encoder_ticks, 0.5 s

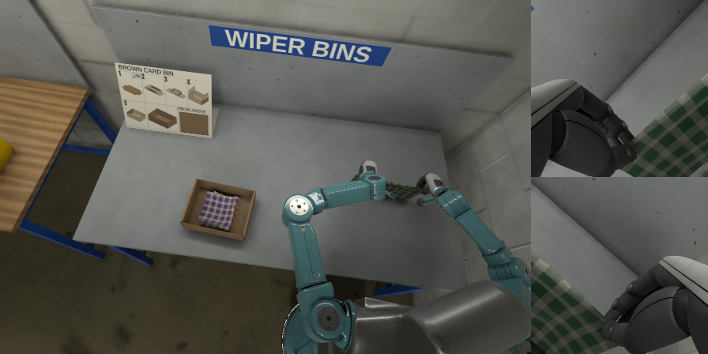R joints 72 29 -59 96 29 -82 54, 630 -143 970, 17 0 -99, 99 -2 17, 0, tips 16 41 123, 20 55 125, 4 55 124. L joints 93 26 -88 91 41 -71 72, 634 88 971, 17 0 -99, -99 2 -17, 0, tips 16 -42 123, 21 -56 125, 5 -57 124. Torso joints 280. Base. Camera 46 424 1978, 44 5 -90, 19 -98 5
2863,2376,1380,3140,2375,1120,2667,0,16,41,123,20,55,125,4,55,124,3103,2343,1044,3085,2514,1239,2866,0,16,-42,123,21,-56,125,5,-57,124,280,0,0,2048

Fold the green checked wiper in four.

2808,2413,1371,3245,2329,1098,2719,0,17,59,116,20,43,120,4,50,122,3080,2377,1019,3191,2457,1204,2948,0,17,-56,116,20,-45,120,5,-52,122,281,0,0,2048
